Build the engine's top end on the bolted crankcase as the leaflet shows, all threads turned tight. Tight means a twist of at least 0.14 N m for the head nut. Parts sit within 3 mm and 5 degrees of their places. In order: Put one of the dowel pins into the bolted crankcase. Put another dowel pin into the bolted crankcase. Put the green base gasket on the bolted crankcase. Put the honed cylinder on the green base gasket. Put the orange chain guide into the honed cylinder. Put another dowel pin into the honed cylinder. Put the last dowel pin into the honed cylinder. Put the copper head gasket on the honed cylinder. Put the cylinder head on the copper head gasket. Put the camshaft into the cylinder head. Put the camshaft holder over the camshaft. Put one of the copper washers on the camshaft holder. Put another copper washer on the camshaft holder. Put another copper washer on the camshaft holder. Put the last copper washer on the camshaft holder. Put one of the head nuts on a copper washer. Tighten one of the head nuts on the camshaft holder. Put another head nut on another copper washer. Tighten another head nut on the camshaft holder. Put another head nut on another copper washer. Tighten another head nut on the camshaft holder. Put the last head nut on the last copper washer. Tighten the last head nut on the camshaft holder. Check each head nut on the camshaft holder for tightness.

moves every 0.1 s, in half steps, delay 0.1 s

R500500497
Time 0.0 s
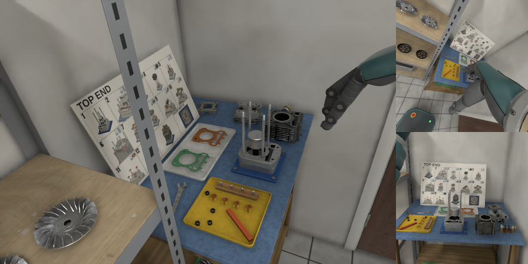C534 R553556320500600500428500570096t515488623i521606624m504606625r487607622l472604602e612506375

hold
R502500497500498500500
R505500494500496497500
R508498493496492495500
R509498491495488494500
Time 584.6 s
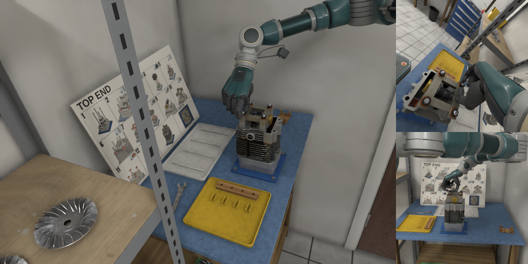C534 R523610427498600495462495408006t518532606i518563608m507543574r490540566l479539560e610548454

R502498494500424500500
R502496497503448499500
R504496498503472499500
hold
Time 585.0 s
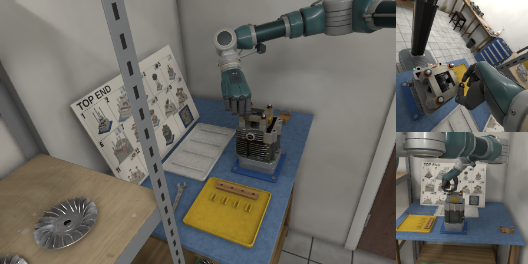C534 R523610426500600494518494402007t517531606i518563608m507543574r490540566l479539560e594551448

hold
hold
hold
hold
Rt500503500i500496500
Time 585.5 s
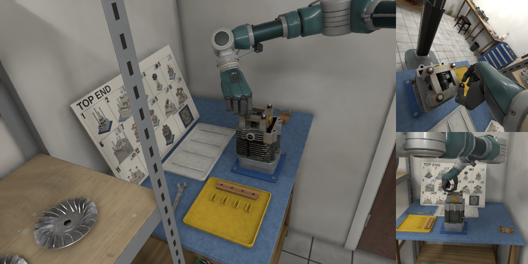C534 R523610427501600495523495403007t517531606i518563608m507543574r490540566l479539560e593551447

R501498496500502500500t500504500i500495500
R501498496500508500500
R501498496500516500500t500498500i501495500
R501500496500526500500t500502498i500497498
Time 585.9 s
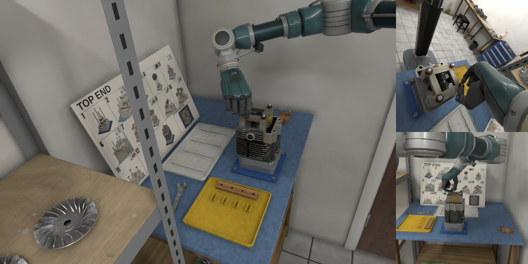C534 R523610426501600495518494402003t517533607i518559608m507543574r490540566l479539560e594551448

R499500497500536500500t501511494i502490494m500500497r500500497l500501498e530496513
R500500500502550501500t502520489i503485489l501500497
R500498500502560501500t503521488i504483489m500500497r500500497l501500497
R500498500500566500500t504522487i504482488m500500497r500500497l501501497
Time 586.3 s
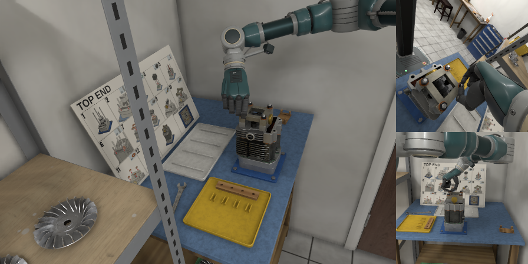C534 R523610426500600495494495400002t517533606i519557607m507543572r490540564l479539558e601550451

R498500499500566500500i503481488m500500497r500500497l501500497
R498500499502566501500m500500497r500500497l500500498e558486514
R497500501502568501500i504481487m500500497r500500497l500500498
R499502502500568500500
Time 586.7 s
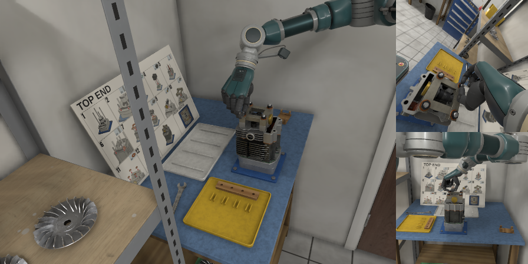C534 R523609427497600496443495418002t515534607i519557608m507543568r490540560l479539554e614548454

R499502502500568500500t506522486m500500497r500501497l500501498
R498502503503568499500
R497502505503568499500e527476503
R497502505502566501500t510522485m500501498r499501499l500501499
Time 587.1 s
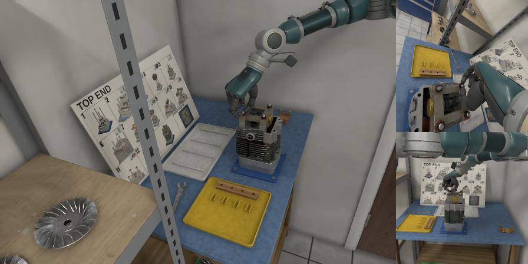C534 R523609427496600497414495449002t512534607i519558608m507543565r490541557l479540552e623545456

R496502507502564501500e514504500
R497502508500564500500
R498502506500566500500m500501499r500502499
R500502500503568499500
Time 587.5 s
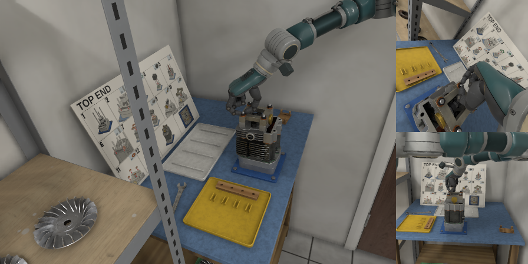C534 R523609428495600499400495499002t516533607i519557608m507544563r490542557l478541551e626544456

R498500496503570499500
R497500493503568499500
R496500495503568499500i504483488l500501500
R498500496503568499500e445508492
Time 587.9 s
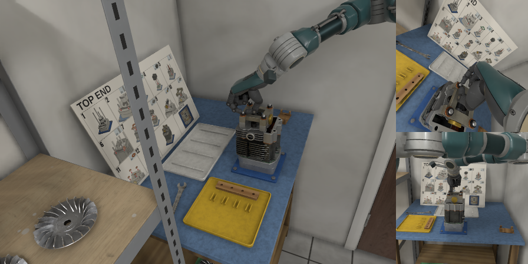C534 R524610429495600502412495547002t515534607i519556608m507545563r490543556l478541551e621547455

R496500495503566499500
R495500497503558499500
R493498496503548499500
R493498496503536499500
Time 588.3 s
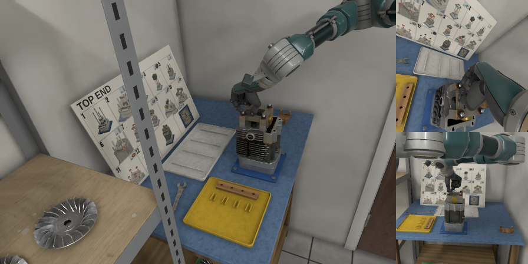C534 R525610429496600503441495580001t513534607i519555607m507545563r490543556l478542551e610550453

R492498494503524499500t507520486i504484487
R491498496501512498500
R491498496501504498500
hold
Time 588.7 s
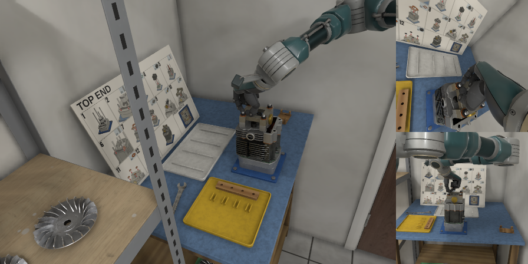C534 R525610429497600504453495588000t513535606i519554607m507545563r490543556l478542551e605551452

hold
Rt504513493i502490493
Rt501502499i500498499
Rt500499500i499501500
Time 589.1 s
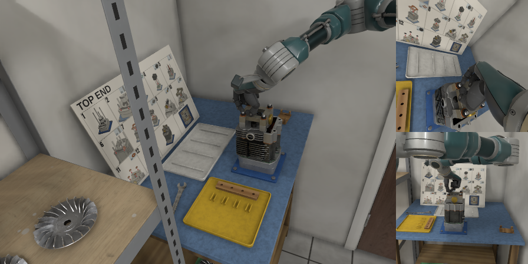C534 R525610429497600504454495588000t513535606i520554607m507545563r490543556l478542551e605551452

Rt500498500i499502500
Rt503497500i500503500
Rt503497499i499503500
Rt505494500i499507500m500499503r500498502l500499502
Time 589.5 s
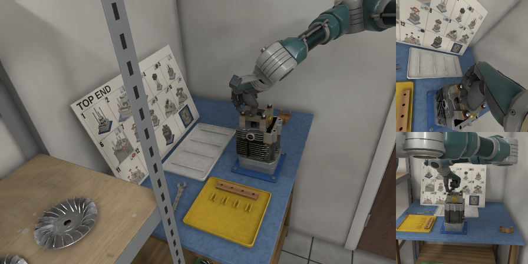C534 R524610429497600504453495588004t510532607i519557607m507545563r490543556l478542551e605551452

Rt507495500m500499506r500497504l500499503
Rt508497499r500498507l501498505
Rt507500499i500502501m500500506l501499503
Rt504501499m500500506r500499503l501498504
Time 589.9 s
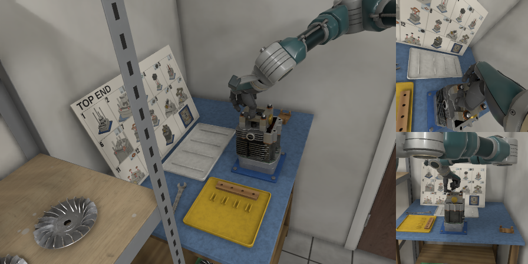C534 R523610429497600505453495588012t518527606i518563607m507544568r490540561l478540555e604551452

Rt500503500r500500502
Rt498503501r500500502l500499503
Rt497503500r500500502
Rr500500502
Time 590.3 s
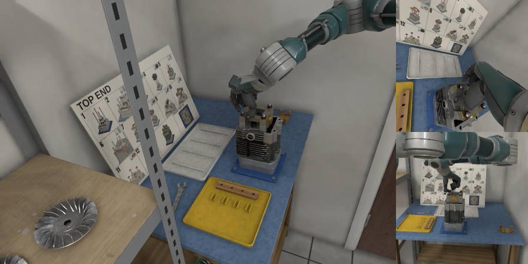C534 R524610429498600505453495588010t519529607i518564608m507544573r490540564l478539559e604551452

R501494498m499500501
R501482498
R500472500t499503500
R499472497
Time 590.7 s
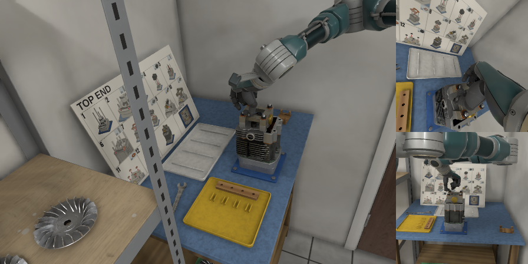C534 R524607429498600505453495588009t517530606i518564608m506544574r490540566l478539559e605551452

R501478496t500501500
R501488496t501499500
hold
R501498498
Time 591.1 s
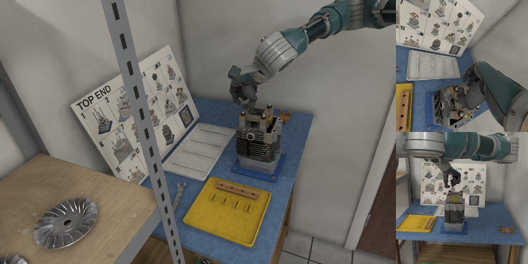C534 R524604429498600505453495588008t518531606i518564608m506544574r490540566l478539559e605549452

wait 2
R501496496500484500500
R501492498500464500500e538488511
R505488503500444500500e565482517
R506488506498428499500e578480516
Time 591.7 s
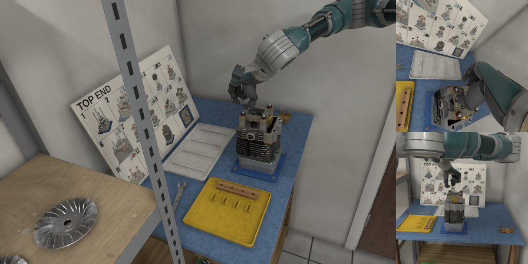C534 R523603429497600504446495584008t518531606i518564608m506544574r490540566l478539559e608548453

R505490511497420501500e583480512
R506494513499418502500
R506498513499418502500
R507502512497418501500
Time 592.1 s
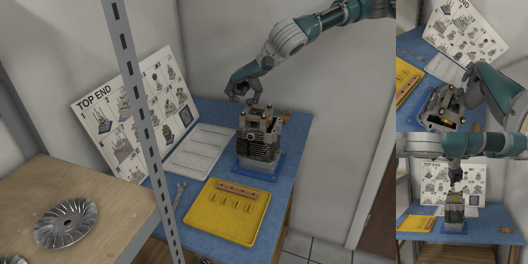C534 R525601431496600502408495539008t518531606i518564608m506544574r490540566l478539559e624544456

R506502513497424501500e531486501
R504500512499432502500
R502500511499434502500
R505504511497434501500
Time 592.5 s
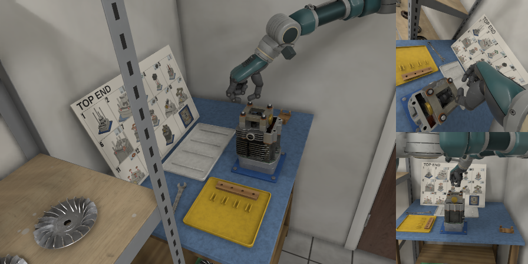C534 R526602434496600500401496484008t518530606i518564608m506544574r490540566l478539559e631542456

R505504511497430501500
R505504511499424502500
R504504512499420502500
R505506511500418500500
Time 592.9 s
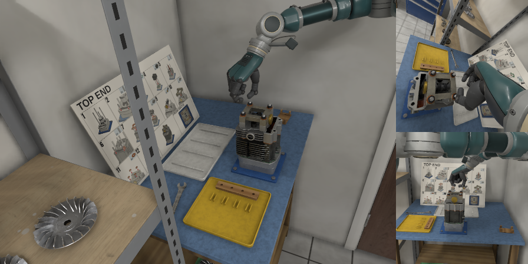C534 R526603438496600497422495438008t518530606i518564608m506544574r490540566l478539559e626545456

R503506509500422500500
R503504507500434500500
R504502505500450500500
R505502503501470498500
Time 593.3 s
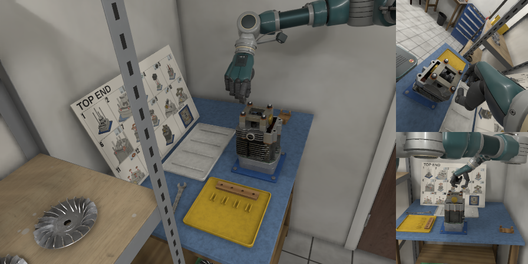C534 R527604440498600495466494406008t518530606i518564608m506544574r490540566l478539559e612549454

R503500499501486498500
hold
hold
hold
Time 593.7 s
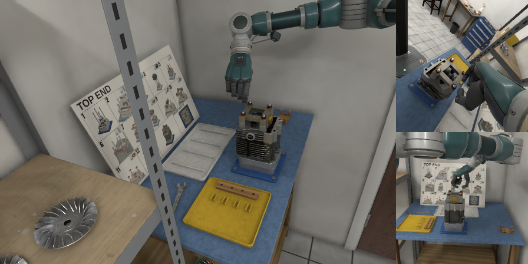C534 R527605441499600495480495402008t518530606i518564608m506544574r490540566l478539559e608550453

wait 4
R511502498500484500500
R519506496500470500500
R518506495500472500500e483498496
R512504496500482500500
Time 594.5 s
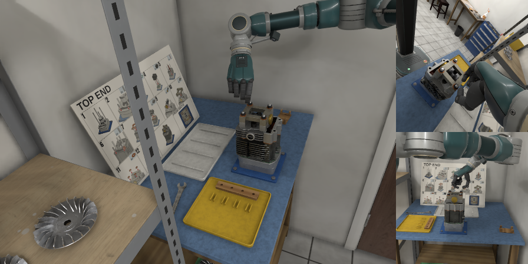C534 R529605441499600495491495401008t518530606i518564608m506544574r490540566l478539559e607550453

R507504497500492500500
R503508495
R502512497
R502516497
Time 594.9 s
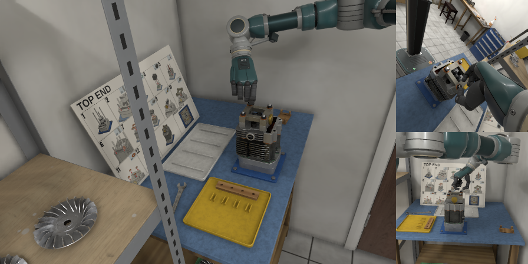C534 R530607441500600495499495400008t518530606i518564608m506544574r490540566l478539559e606550452

R502512497
hold
hold
hold
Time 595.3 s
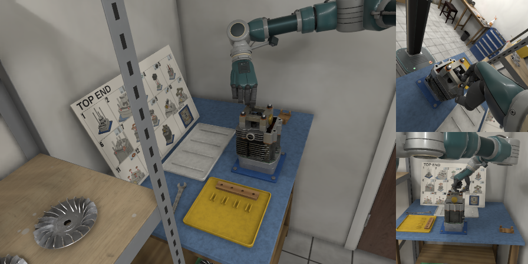C534 R531609441500600495499495400008t518530606i518564608m506544574r490540566l478539559e606551452

hold
hold
R499498497
hold
R499498497
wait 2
Rt500503500i500497500
Rt500505500i500495500
Ri500495500
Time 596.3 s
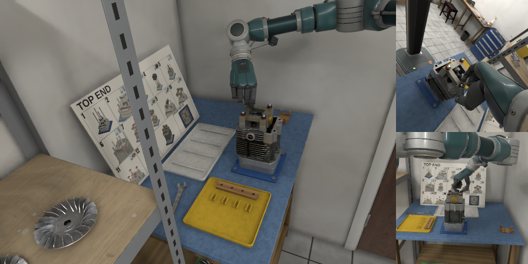C534 R530609441500600495499495400008t518531606i518563608m506544574r490540566l478539559e605551452

Rt500498500i501494500
R501498496500498500500i501494500
Ri501497500
Rt500507496i501493495m500500499r500500499l501500499
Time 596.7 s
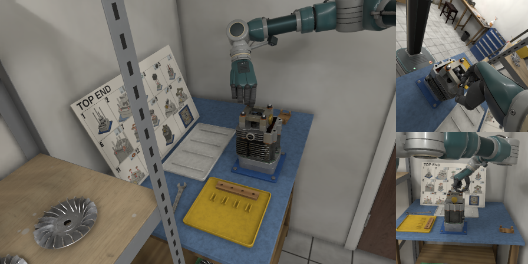C534 R530609441500600494499494400004t518531607i519557609m506544574r490540566l478539559e605551452

R503500499t501516492i502487490m501500497r500500497l501501498
R503500499500502500500t503521488i504482486l501500497
R502500497500506500500t502520488m500500497r500500497l501500497
R502500497500510500500t502521487i503480485m500500497r500500497l500500498
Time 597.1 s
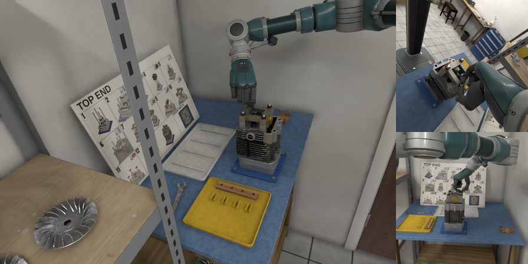C534 R530609441500600495498495400002t518533606i519557608m507544571r490540563l479539557e605551452

R502500497500518500500m500500497r500500497l500500498
R502500497500526500500m500500497r500500497l500500498
R502502497500534500500
R501502498502542501500m500500497r500501497l500501498
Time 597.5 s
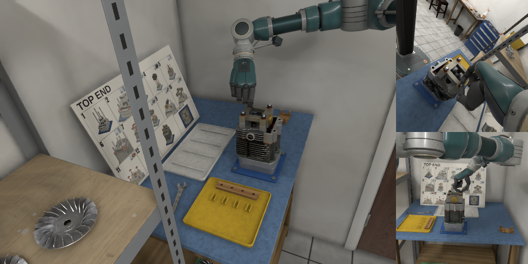C534 R530609441499600494483494402002t516534607i519557609m506544568r490540560l479539554e609551453

R499502497502546501500e542494509
R499502497500546500500t505521487m500500497l500501498
R499502497500546500500
R499502497500548500500m500501498r500501499l500501499
